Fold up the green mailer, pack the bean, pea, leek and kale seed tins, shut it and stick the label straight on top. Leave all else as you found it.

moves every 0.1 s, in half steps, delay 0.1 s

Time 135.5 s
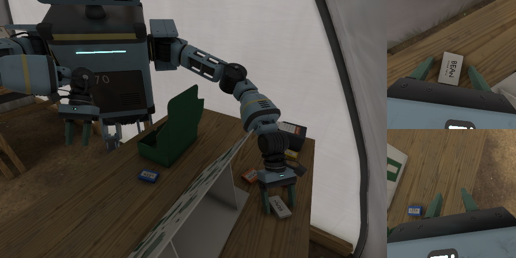C534 R402594363495582444400500510045e346526351 L571632333515585449404500472085e538557428

L500500500500500500460
L500500500500500500460
L500500500500500500460
L500500500500500500460
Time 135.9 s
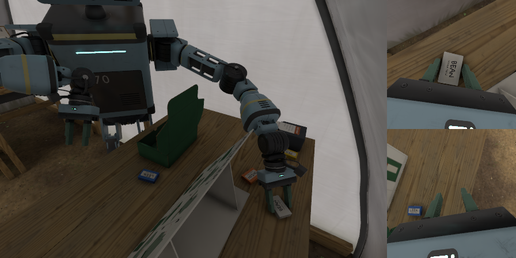C534 R402594363495582444400500510045e345526351 L571632333515585449404500472047e538557428

L500500500500500500490
L500500500500500500490
L500500500500500500490
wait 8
L498456505
L497410508500498500500
L496386511496496504500e532438542
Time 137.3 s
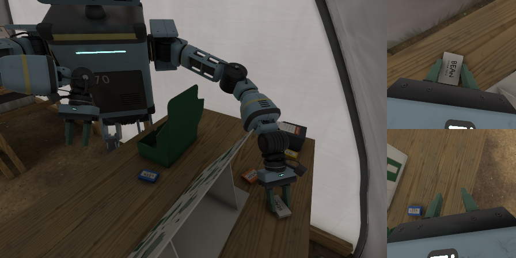C534 R402594363495583444400500510045e345526351 L571629333515585449404500472045e539555429

L489392514492492506500
L487396513485486510500
L486404512480482514500
L487414509477480516500
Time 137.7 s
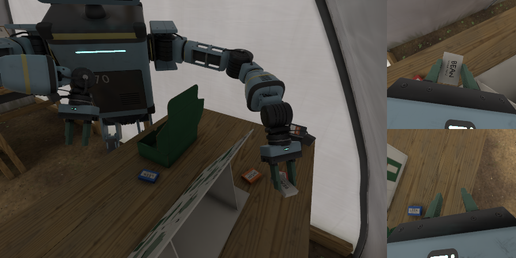C534 R402594363495582444400500510045e345526351 L569606336515582444406494466045e546544440

L485424505475478517500
L484434503475478517500
L481438503475478517500
L475432503475480517500
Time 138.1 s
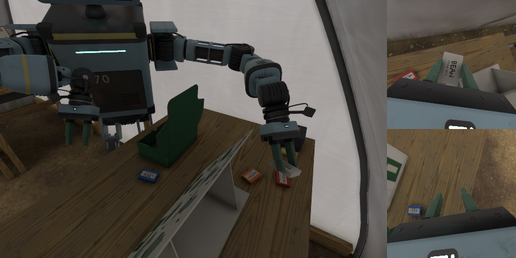C534 R402594363495582444400500510045e345526351 L566589337516573433414476454045e549540450

L469424504478482515500
L457416508487488509500
L445416511498498501500e503474510
L444430512512512492500
